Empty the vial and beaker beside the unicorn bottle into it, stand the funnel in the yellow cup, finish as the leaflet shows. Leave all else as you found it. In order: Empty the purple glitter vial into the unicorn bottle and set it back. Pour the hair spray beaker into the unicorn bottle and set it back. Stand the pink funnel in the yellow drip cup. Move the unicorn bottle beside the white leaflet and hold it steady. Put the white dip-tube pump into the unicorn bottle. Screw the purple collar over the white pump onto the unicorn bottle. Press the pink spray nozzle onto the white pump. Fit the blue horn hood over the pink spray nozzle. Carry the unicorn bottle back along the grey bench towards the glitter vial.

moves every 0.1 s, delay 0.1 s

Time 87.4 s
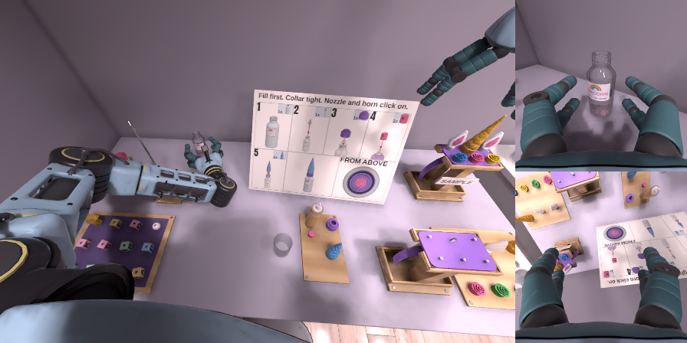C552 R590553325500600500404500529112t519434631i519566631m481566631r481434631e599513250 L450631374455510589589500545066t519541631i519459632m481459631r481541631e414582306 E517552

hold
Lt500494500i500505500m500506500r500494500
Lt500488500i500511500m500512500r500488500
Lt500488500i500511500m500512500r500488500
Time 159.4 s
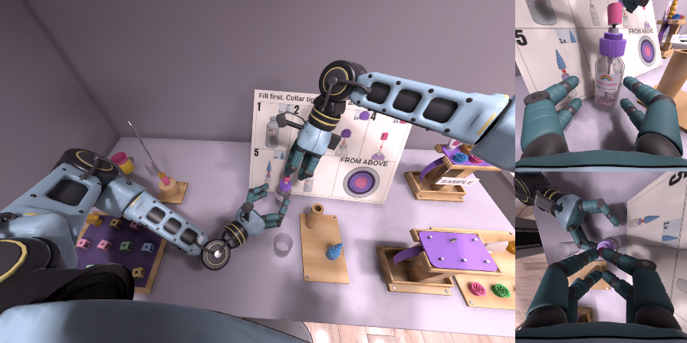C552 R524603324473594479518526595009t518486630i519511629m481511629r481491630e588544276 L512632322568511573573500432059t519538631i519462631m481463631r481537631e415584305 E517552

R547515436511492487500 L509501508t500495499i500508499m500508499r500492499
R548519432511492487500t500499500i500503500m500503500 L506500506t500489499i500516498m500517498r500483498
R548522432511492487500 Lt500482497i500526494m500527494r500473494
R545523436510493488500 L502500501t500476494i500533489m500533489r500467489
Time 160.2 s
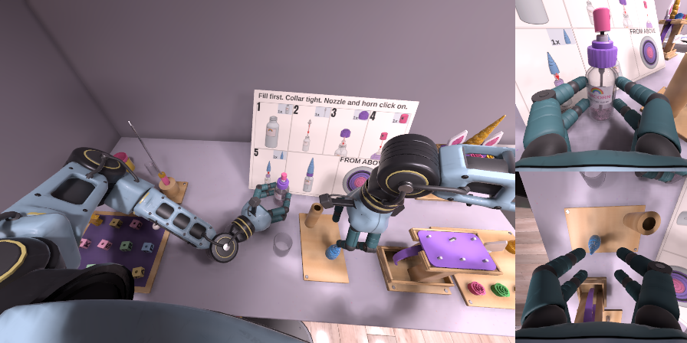C552 R550614290498600499507501600041t518471631i519529631m481528631r481471631e613538252 L516632326568511573573500432035t519526630i519475630m481475630r481526630e418584307 E517552

hold
R501501498500500499500
hold
R500500499
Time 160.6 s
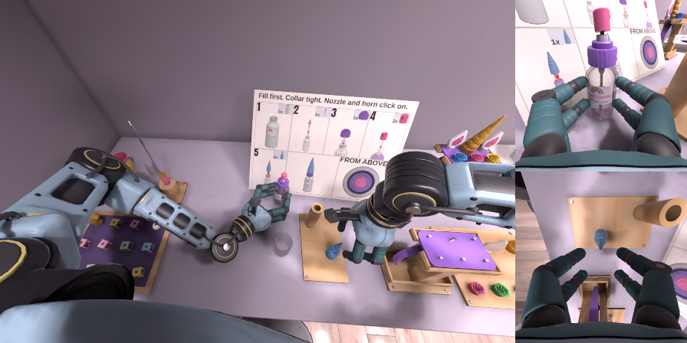C552 R552616287500600500506500600041t518471631i519529631m481528631r481471631e615538250 L516632326568511573573500432035t519526630i519475630m481475630r481526630e418584307 E517552

hold
hold
L500500499500500500500
L500500499499500501500
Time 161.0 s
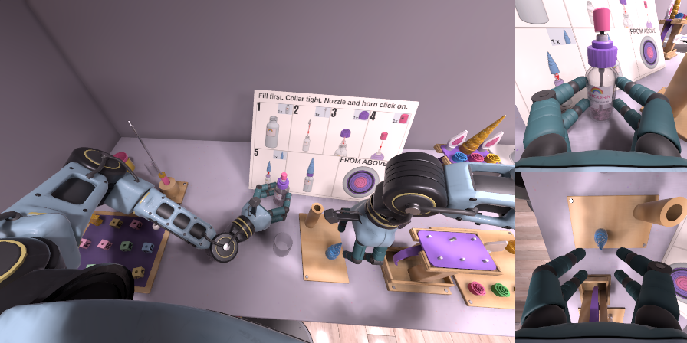C552 R552616287500600500506500600041t518471631i519529631m481528631r481471631e615538250 L516632326568511573573500432035t519526630i519475630m481475630r481526630e418584307 E517552

hold
hold
hold
hold
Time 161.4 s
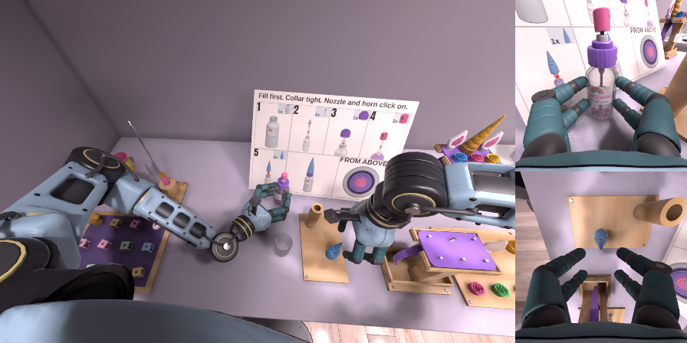C552 R552616287500600500506500600041t518471631i519529631m481528631r481471631e615538250 L516632326568512573573500432035t519526630i519475630m481475630r481526630e418584307 E517552

hold
hold
R499499499
hold
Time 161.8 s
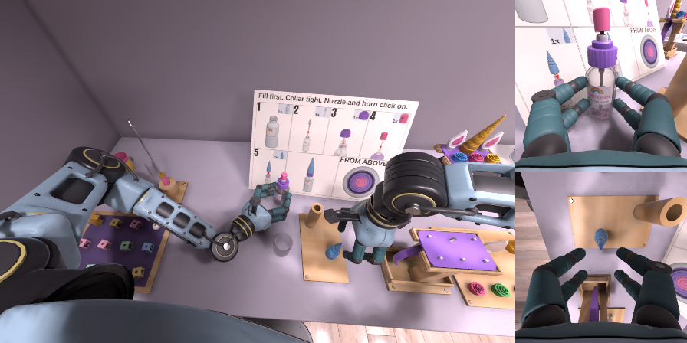C552 R552616287500600500506500600041t518471631i519529631m481528631r481471631e615538250 L516632326568512573573500432035t519526630i519475630m481475630r481526630e418584307 E517552

hold
R499510499
R499520499
R499529499
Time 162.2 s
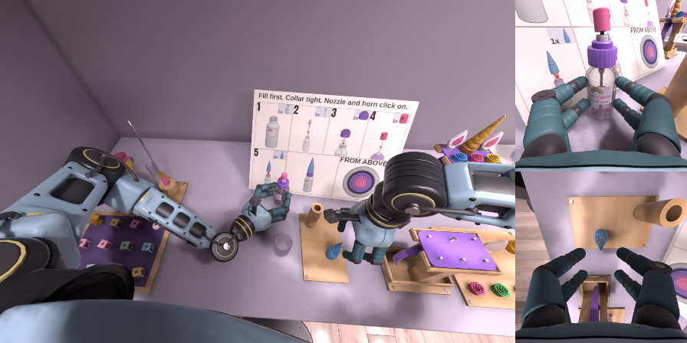C552 R552617287500600500506500600041t518471631i519529631m481528631r481471631e615538250 L516632326568512573573500432035t519526630i519475630m481475630r481526630e418584307 E517552

R500532499
R499534499501499501500
R500534499
R499531499
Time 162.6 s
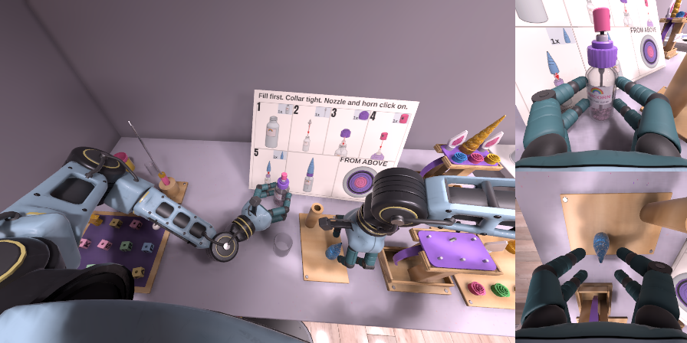C552 R552626287501600500506500600041t518472631i519529631m481528631r481471631e614543253 L516632326568512573573500432035t519526630i519475630m481475630r481526630e418584307 E517552

R500526499
R500517499
hold
hold
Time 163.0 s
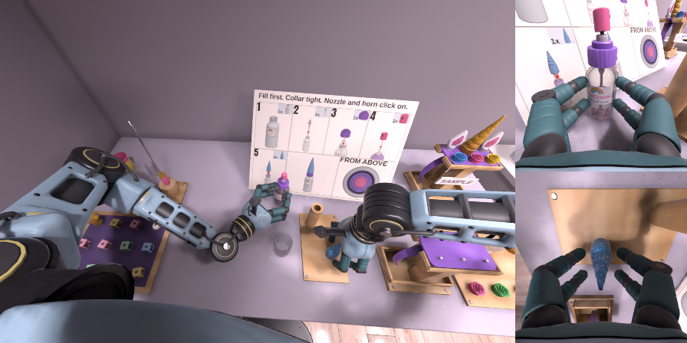C552 R552635287500600500505500600041t518472631i519529631m481528631r481471631e613547255 L516632326568512573573500432035t519526630i519475630m481475630r481526630e418584307 E517552

R499501499t500506500i500495500m500495500r500506500
Rt500512500i500489500m500489500r500512500
Rt500512500i500489500m500489500
Rt500510500i500489500m500489500r500511500
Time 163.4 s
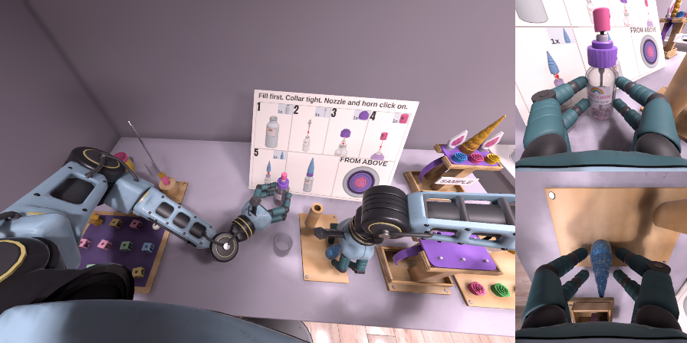C552 R552636287500600500505500600032t518477631i519525631m481524631r481476631e613547255 L516632326568512573573500432035t519526630i519475630m481475630r481526630e418584307 E517552

Rt500499500i500501500m500496500r500505500
Rm500496500r500505500
Rt500505498i500493498m500497499r500503499
Rt500511497i500486496m500491497r500508497
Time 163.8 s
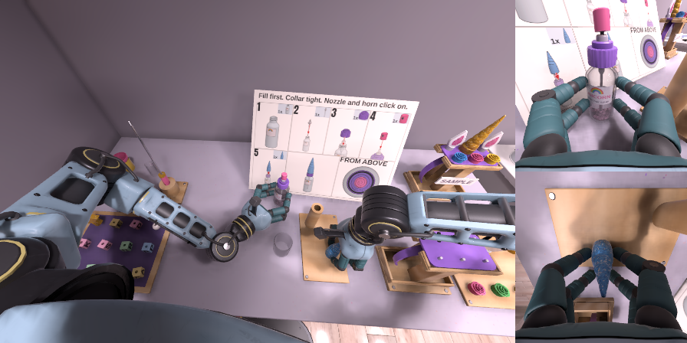C552 R552636287500600500505500600027t518480631i519523632m481516631r481485631e613547255 L516632326568512573573500432035t519526630i519475630m481475630r481526630e418584307 E517552

Rt500514496i500481494m500487494r500513494
Ri500481494m500488495
Ri500480493
Ri500481494m500495498
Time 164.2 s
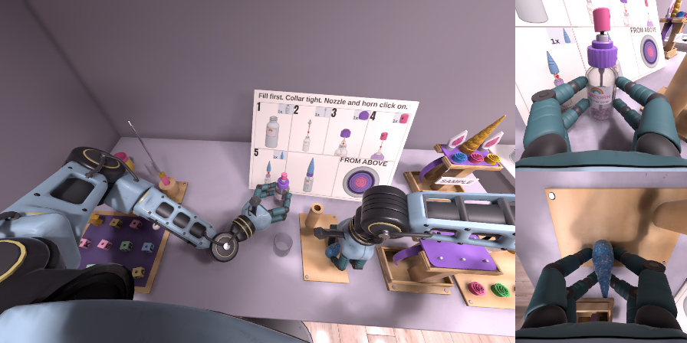C552 R552636287500600500505500600023t518483631i519522631m481506627r481494627e613547255 L516632326568512573573500432035t519526630i519475630m481475630r481526630e418584307 E517552

hold
hold
R500488499e500492498
R498476501e499486497
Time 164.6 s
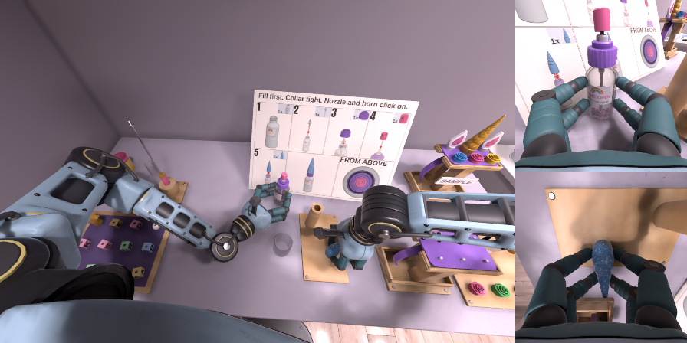C552 R552636287500600500505500600023t518483631i519522631m481506627r481494627e613547255 L516632326568512573573500432035t519526630i519475630m481475630r481526630e418584307 E517552

R491463505499501500500
R483455511
R473448518498502501500
R466444526498503501500
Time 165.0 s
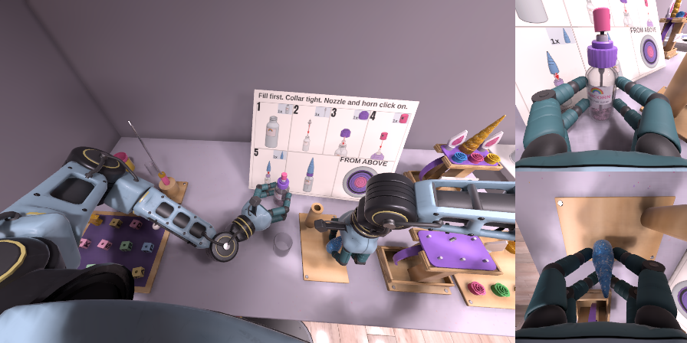C552 R550627288500600500506500600023t518483631i519522631m481506627r481494627e612542255 L516632326568512573573500432035t519526630i519475630m481475630r481526630e417584307 E517552

R461446536498505501500
R458451546498506501500e460480533
R457458555499507500500
R458465560501508500500
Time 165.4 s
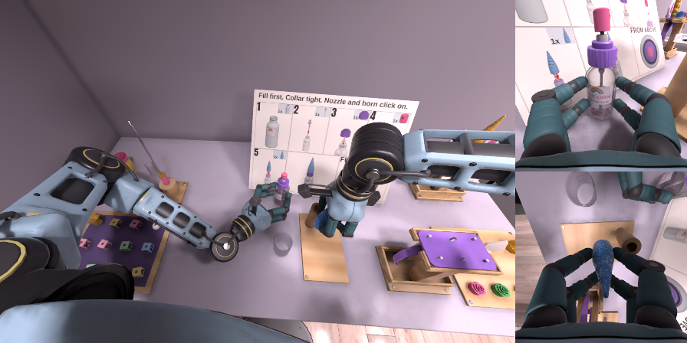C552 R539610298499600498510502599023t518483631i519522632m481506627r481494627e604536263 L516632326568512573573500432035t519526630i519475630m481475630r481526630e418584307 E517552

R461472561502509499500
R464479559503509499500
R471490548503507500500
R479500535503505500500
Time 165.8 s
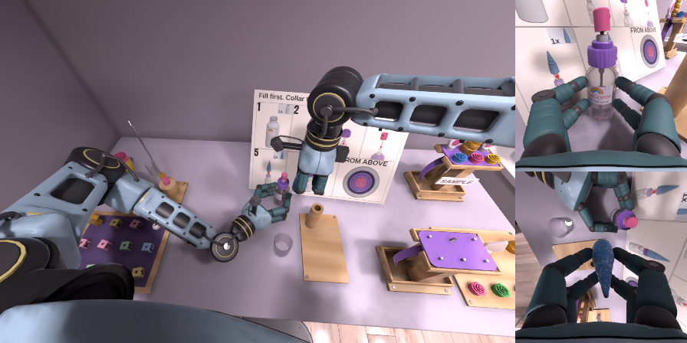C552 R527601317500600498519502598023t518483631i519522632m481506627r481494627e588533273 L516632326568512573573500432035t519526630i519475630m481475630r481526630e418584306 E517552

R489505520502503500500
R495505510 L500500499
hold
hold
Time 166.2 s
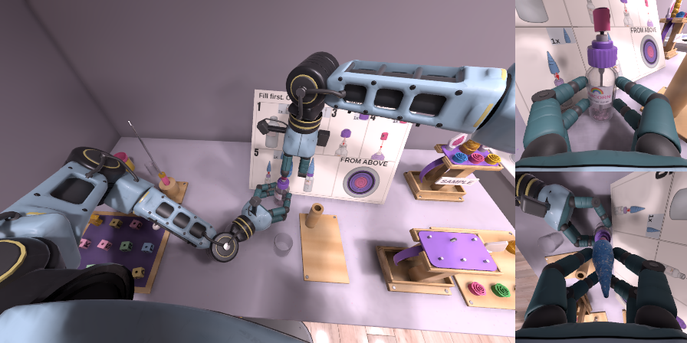C552 R522601326500600499523501597023t518483631i519522632m481506627r481494627e580535277 L516632326568512573573500432035t519526630i519475630m481475630r481526630e418584306 E517552

hold
R501500499
hold
hold
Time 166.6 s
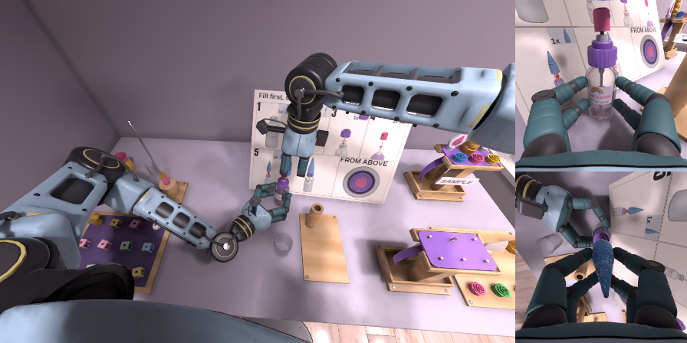C552 R521601326500600500524500597023t518483631i519522632m481506627r481494627e580535278 L516632326568512573573500432035t519526630i519475630m481475630r481526630e418584306 E517552

R501500499
R502500499
hold
Lt500483495m500529488
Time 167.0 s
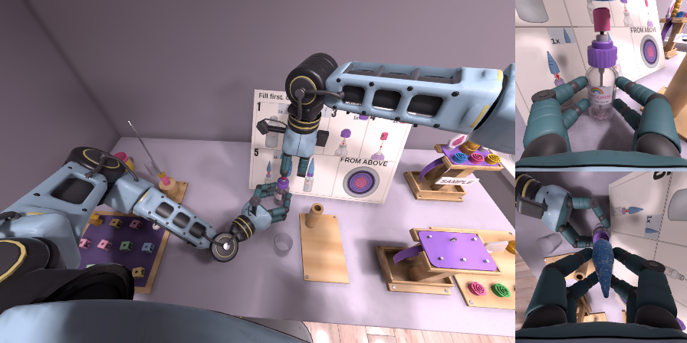C552 R522601326500600500524500597023t518483631i519522632m481506627r481494627e580535278 L516632326568512573573500432035t519526630i519475630m481475630r481526630e418584306 E517552

hold
hold
R498500497
R497502496
